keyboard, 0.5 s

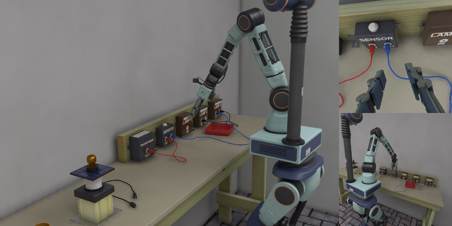R 105 531 1955, -46 87 18, 36 -1 93, 41. Base. Camera 704, -1 26 97, 100 3 0

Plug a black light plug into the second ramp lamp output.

> a55 f11 s112 q19
